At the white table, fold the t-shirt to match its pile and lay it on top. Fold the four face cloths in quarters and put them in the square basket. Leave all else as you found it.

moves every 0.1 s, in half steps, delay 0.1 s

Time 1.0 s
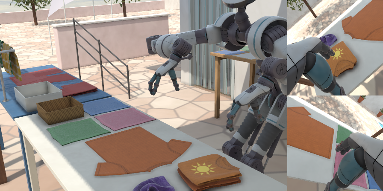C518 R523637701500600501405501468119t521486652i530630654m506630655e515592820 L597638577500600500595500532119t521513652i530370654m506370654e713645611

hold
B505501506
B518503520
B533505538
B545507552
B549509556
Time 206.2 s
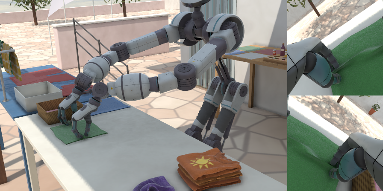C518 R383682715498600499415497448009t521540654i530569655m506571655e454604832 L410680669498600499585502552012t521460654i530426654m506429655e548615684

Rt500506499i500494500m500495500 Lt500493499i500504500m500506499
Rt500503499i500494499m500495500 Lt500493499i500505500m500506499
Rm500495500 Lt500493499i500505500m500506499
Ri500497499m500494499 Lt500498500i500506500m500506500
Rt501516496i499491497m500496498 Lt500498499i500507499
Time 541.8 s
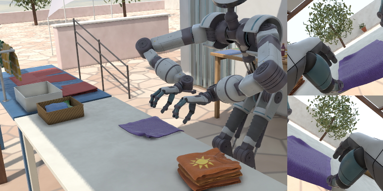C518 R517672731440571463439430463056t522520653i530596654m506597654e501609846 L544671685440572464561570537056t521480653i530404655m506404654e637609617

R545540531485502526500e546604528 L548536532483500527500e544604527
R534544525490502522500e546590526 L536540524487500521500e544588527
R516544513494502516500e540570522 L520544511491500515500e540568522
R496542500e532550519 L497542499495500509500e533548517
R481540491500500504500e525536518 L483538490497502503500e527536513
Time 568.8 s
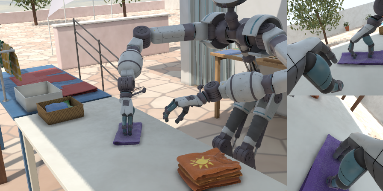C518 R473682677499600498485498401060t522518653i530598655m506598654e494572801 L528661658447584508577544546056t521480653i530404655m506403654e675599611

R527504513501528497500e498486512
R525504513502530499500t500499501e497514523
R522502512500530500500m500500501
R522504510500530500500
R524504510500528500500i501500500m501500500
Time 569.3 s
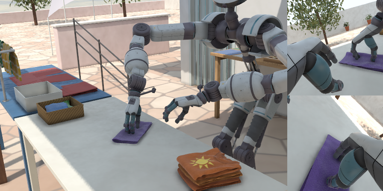C518 R480682680500600498458498409060t521518654i529598654m505598655e493574806 L528661659447584508577544546056t521480653i530404655m506403654e675599611

R524504510500528500500t501499500
R524504510500528500500e499520509
R522504510500528500500
R519504509500526500500
R519504509500526500500i500500501m500499500
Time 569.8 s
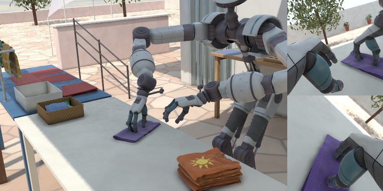C518 R486682682499600498437498423060t521518654i530598654m506599655e493580809 L528661658447584508577544546056t521480653i530404655m506403654e675599611

R519504509502526499500t501498499
R517504510503524501500
R516504508501522502500e502506488
R516504508500520500500t501498500
R514504507502520499500
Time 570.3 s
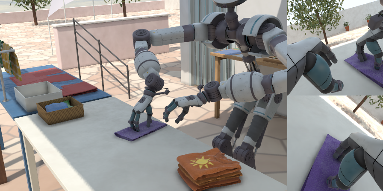C518 R490682684499600498422498438060t521518653i530598655m506598655e493582808 L528661658447584508577544547056t521480653i530404655m506403654e675599611

R514504507502518499500
R513504505502516499500
R511504506502516499500i500500499m499499500
R511504506502514499500t501498501
R509504505500512500500
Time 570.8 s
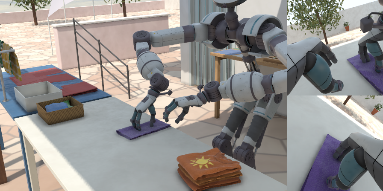C518 R493682686499600499413498450061t522517653i530598654m505598655e493585805 L528661658447584508577544547056t521480653i530404655m506403654e675599611

R508504503500510500500
hold
Rt501499500
hold
hold
R507504506m501499499
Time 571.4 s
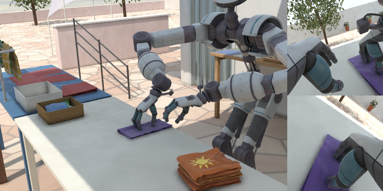C518 R495682686499600498411498454060t522517653i530598654m505598655e494585805 L528661658447584508577544546056t521480653i530404655m506403654e675599611

R515504509502502499500e499496498
R521504515i499500501
R527504517502504499500t500499500
R524504516
R518504512t499498500i500499500m500500501
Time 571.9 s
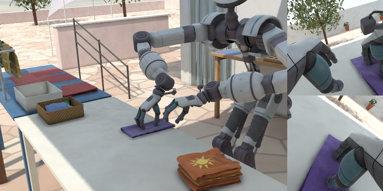C518 R500682690499600499410498456060t522518653i529599655m506598654e493585806 L528661658447584508577544546056t521480653i530404655m506403654e675599611

R509504507
R503504503
hold
Ri501499499m499500500
R501504502500500500500
R502496504498500501500 L502502506
R500486504496500502500e498492512 L505504511501500502500
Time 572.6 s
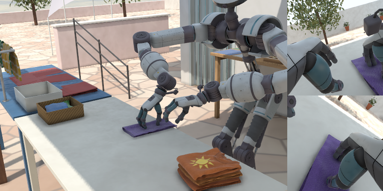C518 R501682690498600498410498456060t522518653i530598654m505598654e493586807 L528661658447584508577544547056t521480653i530404655m506403654e675599611

R500474506494500502500e497486519 L507506517502502504500
R502468510491498504500t499500500e496488528 L509506522504502505500
R504470516485496506500t500501500e497496540 L509508527502502504500
R506478519482496508500i500501501m501500500e499506548 L506508530500502504500
R511482526480496508500e500512556 L500510532500502504500
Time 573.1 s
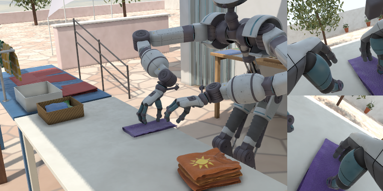C518 R502675693494599489411490455061t521517653i530598654m505598654e493584815 L530663664444582510576546546056t521480653i530404655m506403654e675602612

R518488534477494512500e501518565 L499512535500500504500
R523490540473490513500 L498510536498500505500
R530492546472490516500 L500512537498500505500
R536494550471490519500e514544581 L499510539496500506500e481524506
R540500548469488519500e519548577 L502512542497500508500e479526507
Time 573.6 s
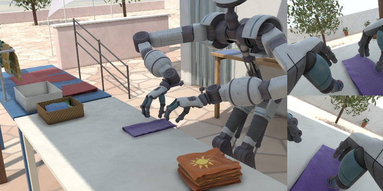C518 R509670703482591463418465454061t521517653i530599655m506598654e495592835 L530666675440579509574551545056t521480653i530404655m506403654e671609613

R541506546470488521500e522554569 L507514549494500511500
R542512543472490522500e525558559 L515516557492500512500
R545514540472492522500e525558550 L521516561490502517500
R549518540473492524500e526558541 L526518563487502521500
R550524537476494525500e525560529 L532522560486500523500
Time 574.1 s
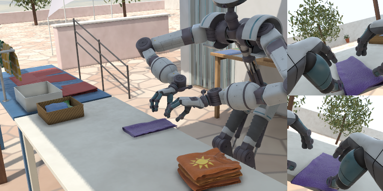C518 R520671714469573439433438460061t521517653i530599655m506598654e501606850 L534669690430571503566564539056t521480653i530404655m506403654e667621618

R549526534478496526500e523560514 L533524558486500523500
R550532531481498527500e521562504 L538536556487500525500
R546540528485498526500e522562495 L541542550487500525500
R531542517488500518500e518550490 L527542534489500520500
R509540507494500511500e512534486 L507538512492500512500
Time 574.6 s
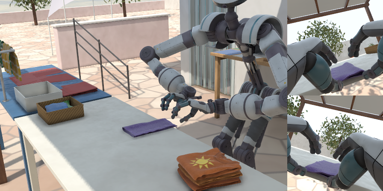C518 R531679721457554428450419470061t521517653i530599655m506598654e507622851 L542677702416554494550581531056t521480653i530404655m506403654e668637626

R490534496496500506500e505518485 L490534496
R478532488 L481532486
R477522486 L478522483500502500500
R483516490 L482516488
R490506496 L491506493500500500500
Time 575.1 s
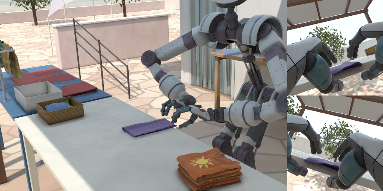C518 R527685719455551427452417471061t521517653i530599655m506598654e507625848 L538684700415552494548583529056t521480653i530404655m506403654e666639627

hold
R500500500
hold
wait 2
R494498496 L494500496
R485498491 L485500491
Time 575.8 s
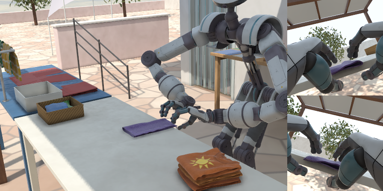C518 R526686718455552427452417471061t521517653i530599655m506598654e507625848 L538684700415552494548583529056t521480653i530404655m506403654e665639627

R479498487e492490490 L479500487
R474498485e491488489 L476500484
R471496482e492488492 L471498482
R469494483e495488493 L471496482
R478486488e495488498 L480488489
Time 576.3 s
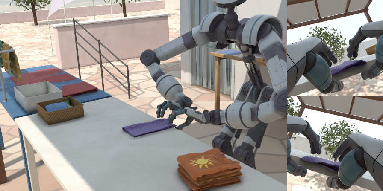C518 R520685714455551427452417471061t521517653i530599655m506598654e505622846 L531684695415552494548583529056t521480653i530404655m506403654e662638627

R489478494e494486502 L491476495
R497470499e494484507 L497470497
R497466499501500502500e494484507 L497468497499500503500
R497474497499500503500e495488504 L497474497
R497480497497500503500 L495480498499500503500
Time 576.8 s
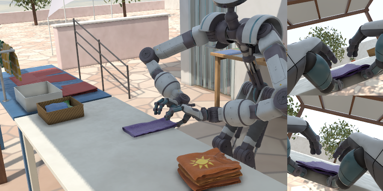C518 R517678713455551427453417471061t521517653i530599655m506598654e504618847 L529677694414551494547583529056t521480653i530404655m506403654e662636625

L495488498
R500498500
hold
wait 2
Rt500503500i500496500m500497500 Lt500495500i500503500m500503500
R500502500501500497500t500505500i500494500m500495500 Lt500493500i500505500m500505500
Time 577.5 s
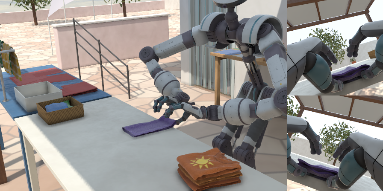C518 R517676713454550426453416472060t521517653i530599655m506598654e504618847 L528675694414550494547584528056t521480653i530404655m506403654e662635625

R501504502t500505500i500494500m500495500 L503502501501500497500i500505500
R503504501501500497500t500504500i500494500m500495500 L503506503t500496500i500505500m500505500
R503506503t500499500i500493500m500495500 L503506503501500497500t500496500i500505500m500505500
R503506503502500499500i500493500m500495500 L503506501i500505500m500505500
R503506503502500499500i500493500m500495500 L503506501501500497500t500496500i500505500m500505500
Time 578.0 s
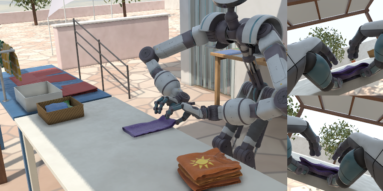C518 R517677713455552427452417471047t521521653i530588655m506590654e504618848 L529676694415552494548583529040t521472653i530412655m506412654e662636625

R503506501501500497500i500493500m500495500 L503506501t500496500i500505500m500505500e497496499
R503508501i500493500m499495500 L505504502t500496500i500505500m500505500e497498499
R503506503i500493499m499495500 L503504503t500495500i500506500m500505500e498500501
R505506502i500493499m500495500 L503506503t500495500i500506500m500505500
R503504501i500494500m500495500 L503504501t500495500i500506500m500505500
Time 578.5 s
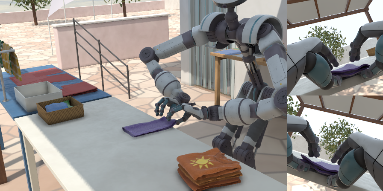C518 R519679714456553427451418471038t521520653i530576654m506581654e505619848 L530678695415553494549582529024t521465653i530422655m506420654e662635625

R503508503i500496500m500495500 L504508500t500495500i500506500m500505500
R503506503i500495500m500495500 L503506501t500495500i500506500m500505500
R505506502i500495500m500495500 L503506503t500495500i500506500m500505500
R505506502i500495500m500495500 L503504503t500495500i500506500m500505500
Ri500494500m500495500 L503504501t500495500i500506500m500505500
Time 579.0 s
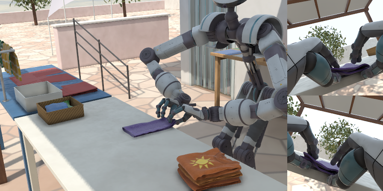C518 R519681714456553427451418471031t521520653i530569655m506574655e505620848 L531679695415553494549582529009t522458654i530430655m506428654e663636625

Ri500494500m500495500 Lt500494500i500507500m500505500
Ri500494499m500495500 Lt500494500i500508499m500505500
Rm500495500 Lm500506499
Rm500494500 Lt500496498i500504498m500506499
Rm500494500 Lm500507499
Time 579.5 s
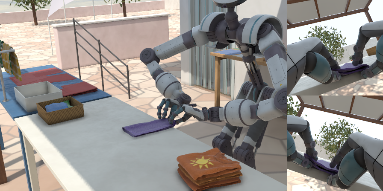C518 R520681714456553427451418471023t521520653i530560654m506566655e505620848 L531680695415553494549582529003t522458655i530435656m506433655e663636625

Rt500514499i500497499m500498499 Lt501480494i499512496m500505497
Rt502528495i499488495m501495496 Lt503465488i499519492m501507495
Rt503539490i498480491m501491494 Lt504455481i498526488m501510493
Rt503534489i498481491m501489495
Ri498481490m501489495
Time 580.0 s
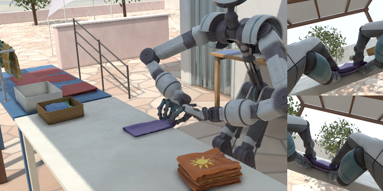C518 R520681714456553427451418471002t522535652i530555652m506560653e505620848 L531680695415553494549582529000t522457655i529437655m505437654e663636625

Rt503534488m501489495
Rt503534488
Rt503534488
R500496500t503534487 L500496500
R497486499502500499500t503534487e494488500 L499484498502500499500
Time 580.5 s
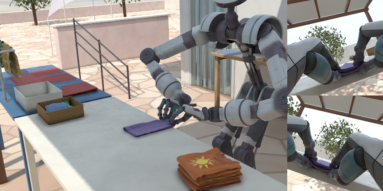C518 R520681714456553427451418470001t522537652i530557653m506560654e505620848 L531680695415553494549582529000t523457655i530437655m505437653e663636625

R495474498501500497500e491478504 L497472497503500497500
R492466497502500495500e492474508 L492466497502500495500
R489462494505500491500e492468512 L487460495505500491500
R483458490511500485500e488456514 L482458488509500485500
R477454486513500479500e486446512 L477456486511500480500
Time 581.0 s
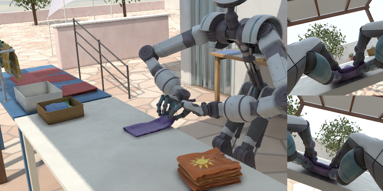C518 R517672713460559430445423467001t522537652i530557653m506559654e503612850 L528670694419559497555577533000t523457655i530437655m505437653e662630622

R473458483514500477500e485444511 L473458483514500477500
R469460483514500477500e485442506 L469460483515500474500
R466462482516500476500t503535487e484436504 L466462480515500474500
R461466479517500473500e485432500 L460464478513500475500
R458472478517500473500e485432495 L460472476514500472500
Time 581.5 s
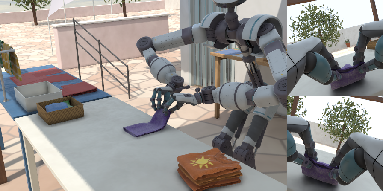C518 R510663709473574438431440458001t522536653i530557653m506559653e499596851 L521661690433574505569559542000t522457655i530438655m505438653e655617617

R457478479517500473500e487434490 L458480476516500472500
R456482477516500472500e488434486 L456484473516498472500
R455486475518500471500 L454486474516500472500
R454490474518500471500 L454490474518500471500
R454490474518500471500 L454492472518500471500
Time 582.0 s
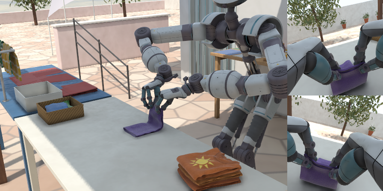C518 R499659703495587451419468451001t522536653i530556653m506558653e495579846 L510657684454587518581533549000t522457655i530438655m505438653e644604614

R452500474519500473500e490428456 L454500472516500470500e450450499
R452506474519500473500 L452506473516498470500e445452503
R452512474518500471500 L454512472516498472500e447462507
R453516476519500473500 L456518473517500473500e450470510
R456520477517500473500e497468441 L460522476515500474500
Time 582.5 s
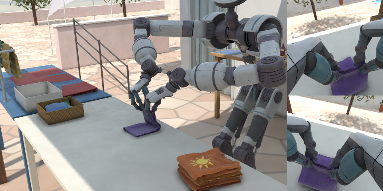C518 R486662696522592467415502448001t521536653i530556653m506558653e494561831 L497660677481592534586498552000t522457655i530438655m505438652e630593615

R460520478516502476500e497496456 L462522477515500474500
R467528483516502476500e496518458 L467530479513498475500
R467524483514500477500e496522460 L468526481512498478500
R472532486513500479500e496530460 L473532483512500478500
R474528485512500482500e497532462 L475528482511500480500
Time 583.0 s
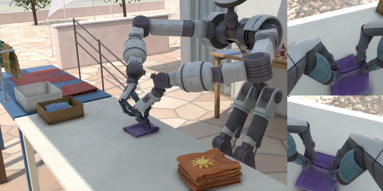C518 R478669691542588480418528450001t521536653i530556653m506558653e493565819 L489667672502588547582472550000t522457655i530438655m505439652e617592620

R476528488512500482500e499532466 L477526486510500483500
R478524490510500483500e500532468 L480526489509500485500
R482522492508500488500e500528470 L484522487505500487500
R488516492507500491500e502522478 L487516490504500490500
R494508496e501510487 L493508494
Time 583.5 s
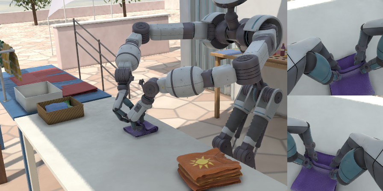C518 R474674689554583487423542453001t521536653i530556652m506558653e492573811 L485673670513583554578458547000t522457655i530438655m505439652e608594625

hold
hold
hold
hold
R496502502 L499502498501500497500
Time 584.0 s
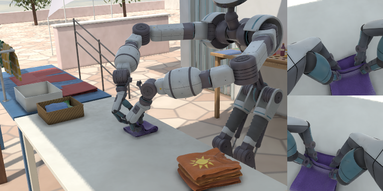C518 R473675688555583488423544453001t521535653i530556652m506558653e493573810 L484673669514583554577457546000t522457655i530438655m505439652e608595625

R490502498503500497500 L493502494502500495500
R486504493503500492500 L487504490504500494500
R484506492505500491500 L485506489503500492500
R482506492506500493500 L484508492503500492500
hold
